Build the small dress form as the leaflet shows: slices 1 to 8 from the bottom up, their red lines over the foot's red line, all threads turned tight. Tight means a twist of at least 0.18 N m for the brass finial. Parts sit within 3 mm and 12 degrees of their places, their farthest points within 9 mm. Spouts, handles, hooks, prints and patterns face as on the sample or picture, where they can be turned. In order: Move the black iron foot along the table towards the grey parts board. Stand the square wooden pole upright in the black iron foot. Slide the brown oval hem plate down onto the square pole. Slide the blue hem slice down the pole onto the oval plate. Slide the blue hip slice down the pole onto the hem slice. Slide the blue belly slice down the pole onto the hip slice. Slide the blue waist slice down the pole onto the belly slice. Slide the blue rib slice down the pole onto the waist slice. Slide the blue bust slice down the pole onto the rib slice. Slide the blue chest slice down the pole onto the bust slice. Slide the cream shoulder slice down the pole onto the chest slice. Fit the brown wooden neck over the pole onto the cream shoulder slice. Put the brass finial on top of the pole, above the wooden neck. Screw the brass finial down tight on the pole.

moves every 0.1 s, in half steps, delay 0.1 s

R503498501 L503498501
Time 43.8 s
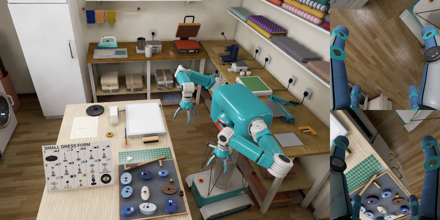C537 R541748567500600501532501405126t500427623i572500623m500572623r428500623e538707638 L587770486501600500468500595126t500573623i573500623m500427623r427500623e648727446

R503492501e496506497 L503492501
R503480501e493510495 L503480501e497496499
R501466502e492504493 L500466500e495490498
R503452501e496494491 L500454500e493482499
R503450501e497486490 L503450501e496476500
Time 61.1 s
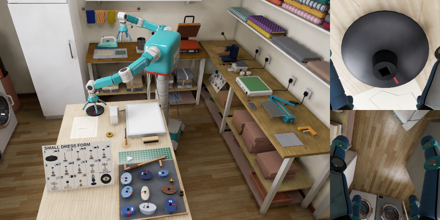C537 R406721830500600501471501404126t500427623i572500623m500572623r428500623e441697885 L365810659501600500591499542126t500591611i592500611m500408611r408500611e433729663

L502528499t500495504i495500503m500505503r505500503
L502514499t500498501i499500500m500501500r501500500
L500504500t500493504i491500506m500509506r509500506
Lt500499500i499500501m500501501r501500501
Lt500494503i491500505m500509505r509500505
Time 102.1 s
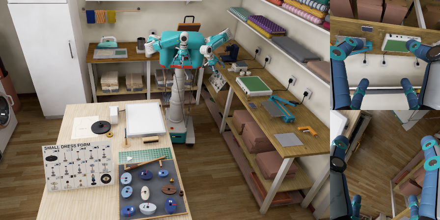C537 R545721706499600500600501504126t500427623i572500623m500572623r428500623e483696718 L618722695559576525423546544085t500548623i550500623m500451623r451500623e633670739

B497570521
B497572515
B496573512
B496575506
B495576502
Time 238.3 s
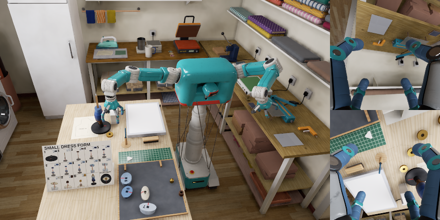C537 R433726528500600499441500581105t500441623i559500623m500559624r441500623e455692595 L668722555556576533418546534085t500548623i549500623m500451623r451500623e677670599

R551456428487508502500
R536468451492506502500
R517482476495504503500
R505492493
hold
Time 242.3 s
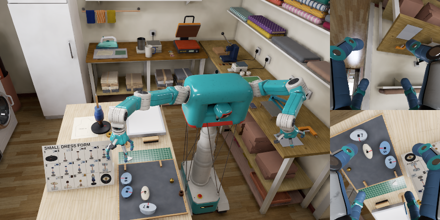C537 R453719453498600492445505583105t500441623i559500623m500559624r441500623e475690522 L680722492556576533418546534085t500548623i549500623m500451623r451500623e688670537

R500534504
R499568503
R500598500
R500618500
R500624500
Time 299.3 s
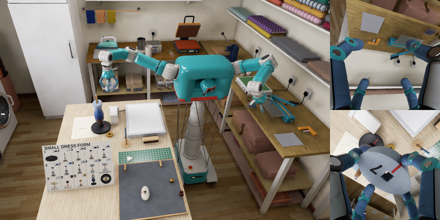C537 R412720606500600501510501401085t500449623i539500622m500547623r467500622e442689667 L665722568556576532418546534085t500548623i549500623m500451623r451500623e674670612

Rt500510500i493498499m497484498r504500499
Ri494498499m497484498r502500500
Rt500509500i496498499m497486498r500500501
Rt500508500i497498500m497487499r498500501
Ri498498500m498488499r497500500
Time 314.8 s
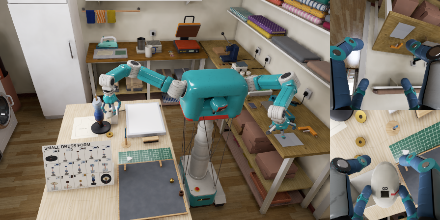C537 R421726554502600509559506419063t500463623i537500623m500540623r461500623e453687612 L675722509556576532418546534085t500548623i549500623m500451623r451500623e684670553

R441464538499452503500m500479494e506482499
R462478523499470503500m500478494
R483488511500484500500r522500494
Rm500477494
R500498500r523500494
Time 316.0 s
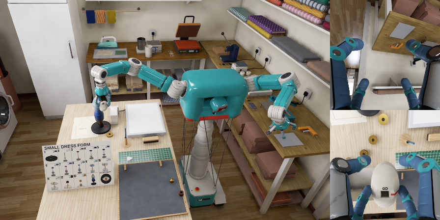C537 R412721560499600509577506437062t500463623i537500623m500539623r461500623e454685611 L675722509556576532418546534085t500548623i549500623m500451623r451500623e684670553

hold
Rm500474492r526500493
R499496503m500473492r526500493 B497500501
Rm500473491r527500492 B488500501
B476500501
Rm500472491 B464500502
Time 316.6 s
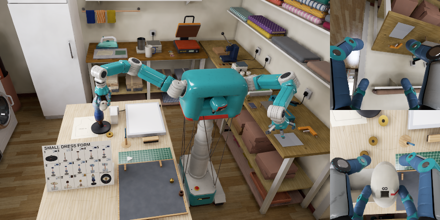C537 R411721564499600510577507437062t500463623i537500623m500539623r461500623e453685617 L675723513556576533418546535085t500548623i549500623m500451623r451500623e683670558

Rr528500492 B453500502
Rr528500491 L498496505 B445500502
Rm500471491r529500491 B439500503
B436499503
R500498504 B437499504
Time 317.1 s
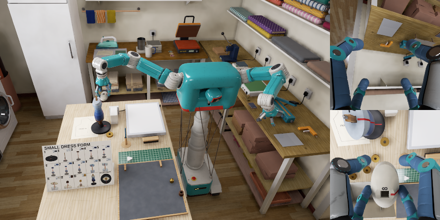C537 R406721593499600509577506437062t500463623i537500623m500539623r461500623e448685645 L670722543556576533418546534085t500548623i549500623m500451623r451500623e678670588

Rm500471490r530500490 B440500502
Rm500470490 B446500501
B455500501
Rr531500490 B467500502
Rm500469490 B479500502
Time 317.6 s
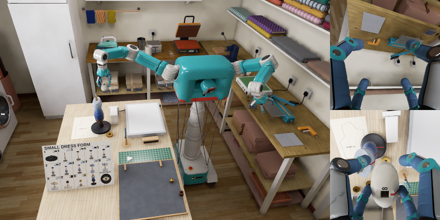C537 R402721618499600509578506437062t500463623i537500623m500539623r461500623e444685667 L666722569556576532418546534085t500548623i549500623m500451623r451500623e674670610

hold
Rm500469489r532500489
Rm500468489
hold
Rr533500489
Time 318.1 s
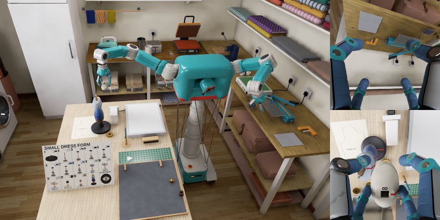C537 R402721620499600509578506438062t500463623i537500623m500539623r461500623e443685672 L666722571556576533418546534085t500548623i549500623m500451623r451500623e674670616

hold
Rm500467488r533500488
hold
Rr534500488
Rm500466488
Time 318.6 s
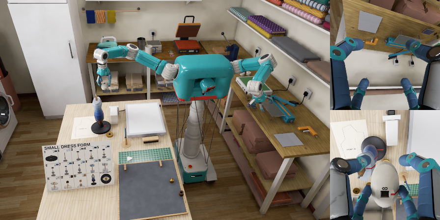C537 R402721620499600509578506438062t500463623i537500623m500539623r461500623e444685672 L666722572556576533418546534085t500548623i549500623m500451623r451500623e674670616

hold
Rr535500487
R496500500m500465487
R487504497
R472512489
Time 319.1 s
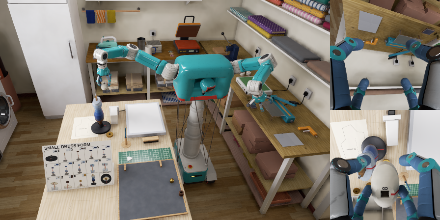C537 R401722620499600509578506438062t500463623i537500623m500539623r461500623e443685671 L666722572556576533418546534085t500548623i549500623m500451623r451500623e674670616

R455522482498500501500
R446528478m500464486r536500486
R447528479498500501500
R456524484
R470522488498500501500m500463486
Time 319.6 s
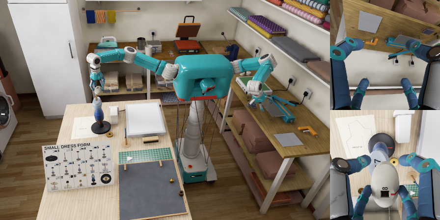C537 R389728615499600508578506438062t500463623i537500623m500539623r461500623e441687662 L666722572556576533418546534085t500548623i549500623m500451623r451500623e674670616

R483522493
R492526497r537500485
R496530502m500463485
R499532503
R501534502
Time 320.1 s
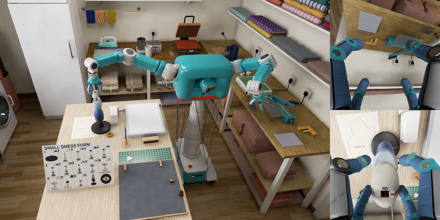C537 R386737613499600508578506438062t500463623i537500623m500539623r461500623e440688658 L666722572556576533418546534085t500548623i549500623m500451623r451500623e674670616

R501536502
R501536502
R501532502
R501524502
R499512503
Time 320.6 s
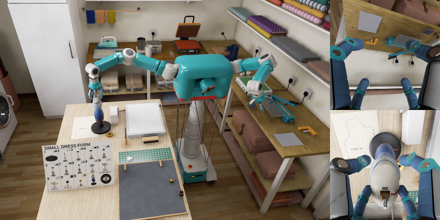C537 R386746613499600508578506438062t500463623i537500623m500539623r461500623e440689658 L666722572556576533418546534085t500548623i549500623m500451623r451500623e674670616

R501506502t500492500i509500500m500470489r530500489
R500502500t500484500i516500500m500478494r522500494
Rm500480495r520500495
Rm500483495r517500495
Rm500485496r515500496
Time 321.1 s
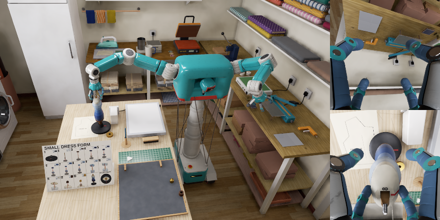C537 R386747614499600507578505438078t500448623i551500624m500540623r461500623e440689658 L666722572556576533418546534085t500548623i549500623m500451623r451500623e674670616

Rm500487497r512500497
Rm500489498r510500498
Rm500491499r507500499
Rm500494499r505500499
Rm500496500r503500500
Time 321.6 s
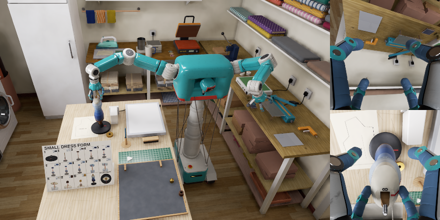C537 R386747614499600507578505438079t500447623i552500623m500540623r460500623e440689658 L666722572556576533418546534085t500548623i549500623m500451623r451500623e674670616

Rm500498500r501500500
Rm500501501r499500501
Rm500503501r497500501
Rm500505501r495500501
Rm500506500r494500500
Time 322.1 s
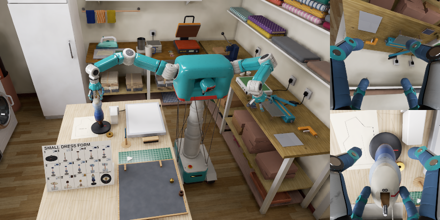C537 R386747614499600507578505438083t500447623i552500623m500544624r456500624e440689658 L666722572556576533418546534085t500548623i549500623m500451623r451500623e674670616

Rm500507500r492500500
Rm500507500r493500500
hold
hold
hold
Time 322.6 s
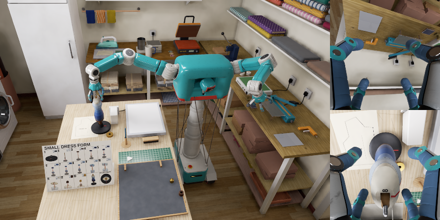C537 R386747614499600507578506438091t500447623i552500623m500552624r448500624e440689658 L666722571556576533418546534085t500548623i549500623m500451623r451500623e674670616

hold
hold
R498492510
R499484521
R499472538
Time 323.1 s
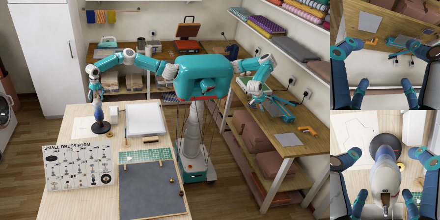C537 R386746615499600507578506438091t500447623i552500623m500552624r448500624e440689660 L666722571556576533418546534085t500548623i549500623m500451623r451500623e674670616

R502466548500504500500t500506500i496500500m500498500r503500500
R518470540500510500500t500514500i489500500m500490500r510500500
R542482522500516500500i489500500
R573500495500524500500i488500499m500490499r511500499
R598514473497534499500t500509499i488500499m500489499r512500499e512496543
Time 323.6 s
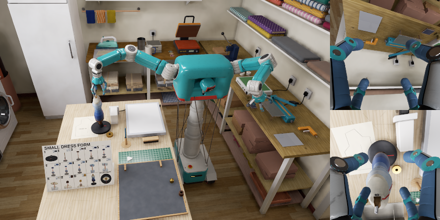C537 R392741623499600507572506431071t500460624i543500623m500544624r456500624e442687669 L666722572556576533418546534085t500548623i549500623m500451623r451500623e674670616

R612522460497538499500t500512500i488500500m500488500r512500500e510498533
R615524456497540499500t500507500i490500500m500488500r511500500e507496519
R616524455499540498500t500505500i496500500m500495500r505500500e505494506
R617524457499540498500t500501500m500497500
R616524455499540498500t500505499i495500499m500494499r505500499
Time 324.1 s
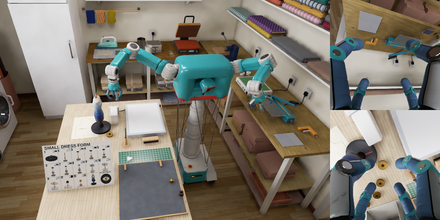C537 R425748611501600505541505409046t500471623i530500623m500531623r470500623e445685677 L666722571556576533418546534085t500548623i549500623m500451623r451500623e674670616

R616526455499540498500t500501500i498500500m500497500r503500500
R616526455499540498500t500504499i495500499m500494498r506500498
R616524455498540501500t500499500i500500501m500501500r500500501
R614524455498542501500m500501500r499500500e483510444
R610526452497542499500m500502501r498500501
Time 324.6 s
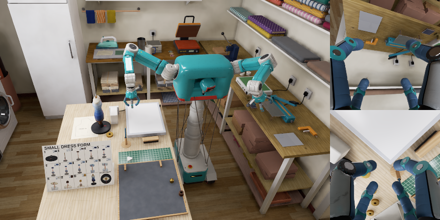C537 R456755599501600504506504400041t500473623i527500623m500527623r473500623e443684666 L666722571556576533418546534085t500548623i549500623m500451623r451500623e674670616

R601528443497540499500
R595532435500540500500
R585534424500540500500
R577536417498538501500
R571538409498538501500
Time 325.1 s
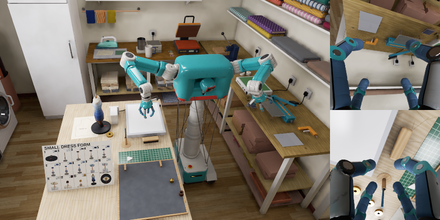C537 R481765580501600502470502405042t500472623i528500623m500528623r472500623e441691636 L666722571556576533418546534085t500548623i549500623m500451623r451500623e674670616

R566540404498540501500
R565542401498540501500
R564542399498538501500e550544390 L501498502
R564542399498538501500e562538395
R565540401498536501500
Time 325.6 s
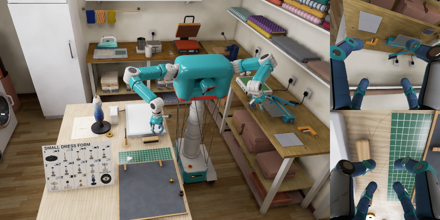C537 R498777553500600501439501421042t500472623i528500623m500528623r472500623e453703606 L666722571556576533418546534085t500548623i549500623m500451623r451500623e674670616

R565540401498536501500
R563540402498538501500
R563542402498538501500
R564540404498536501500
R557536409498534501500
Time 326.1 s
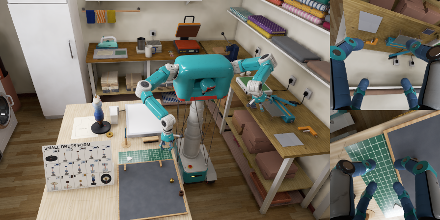C537 R516788526499600501416500446042t500472623i528500623m500528623r472500623e478716585 L666722571556576533418546534085t500548623i549500623m500451623r451500623e674670616

R552532416498532501500
R540524437498524501500
R527514460498514501500
R512504479497508499500
R504500494
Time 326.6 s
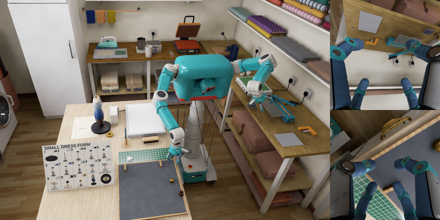C537 R525795512499600501407499463042t500472623i528500623m500528623r472500623e499724578 L666722571556576533418546534085t500548623i549500623m500451623r451500623e674670616

hold
hold
hold
hold
hold
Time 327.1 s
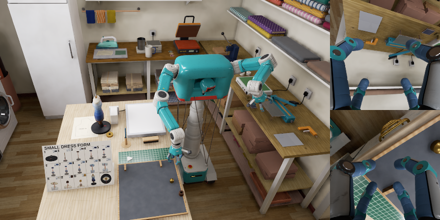C537 R525795511499600500407499464042t500472623i528500623m500528623r472500623e501724577 L666722571556576533418546534085t500548623i549500623m500451623r451500623e674670616

R499496503
hold
hold
R498496501
B506500501
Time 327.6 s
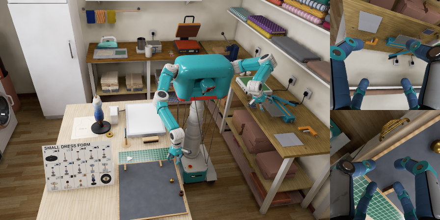C537 R525795511499600500407499464042t500472623i528500623m500528623r472500623e500724577 L666722571556576533418546534085t500548623i549500623m500451623r451500623e674670616

R499496503 B517500501
B531500500
B543500500
B553500500
B559500500
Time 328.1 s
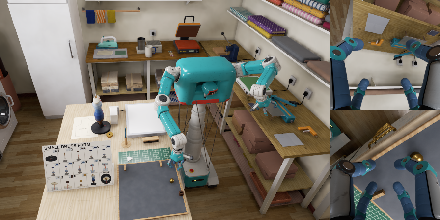C537 R528795494499600500407499464042t500472623i528500623m500528623r472500623e503724559 L669722554556576533418546534085t500548623i549500623m500451623r451500623e677670598

B561500500
B558500500
B553500500
B544500499
B531500499
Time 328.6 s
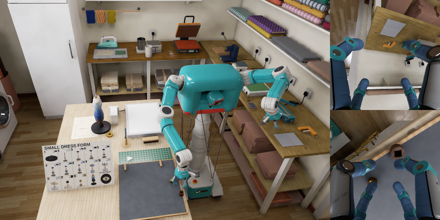C537 R533795465499600500407499464042t500472623i528500623m500528623r472500623e508724531 L674723525556576533418546534085t500548623i549500623m500451623r451500623e682670570

B516500499
hold
hold
hold
hold
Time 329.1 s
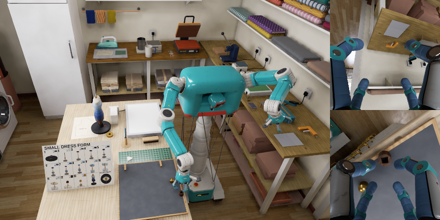C537 R534794461499600500407499464042t500472623i528500623m500528623r472500623e509724527 L675722521556576533418546534085t500548623i549500623m500451623r451500623e683670565

hold
hold
hold
hold
R501510502
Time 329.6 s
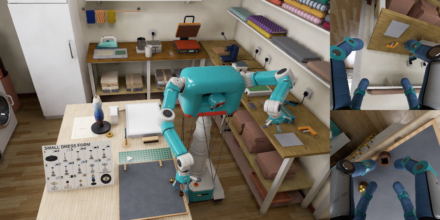C537 R534795461499600500407499464042t500472623i528500623m500528623r472500623e509724527 L675722521556576533418546534085t500548623i549500623m500451623r451500623e683670566

R499522503
R499538503
R499546503
R501544502501500502500
R501534502t500503500i495500500m500496500r504500500
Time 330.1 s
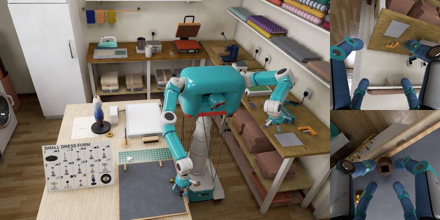C537 R534805462499600500407499464042t500472623i528500623m500528623r472500623e513730528 L675722521556576533418546534085t500548623i549500623m500451623r451500623e683670566

R501522502t500504500i494500500m500495500r505500500
R499510503i494500500m500495500r505500500
R499502503t500504501i494500500m500495500r505500500
Rt500504501i494500500m500495500r505500500
Rt500505500i494500500m500495500r505500500
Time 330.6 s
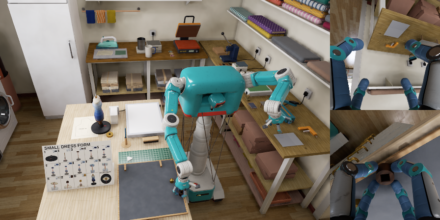C537 R534808462498600500407499464030t500478624i520500624m500521623r479500623e516733528 L675722521556576533418546534085t500548623i549500623m500451623r451500623e683670566

Rt500506500i494500500m500494500r506500500
Ri499500499m500494499r501500499
Rt500504498i493500497m500495498r506500497
Rt500508495i487500493m500489494r512500494
Rt500512493i481500490m500484491r518500491
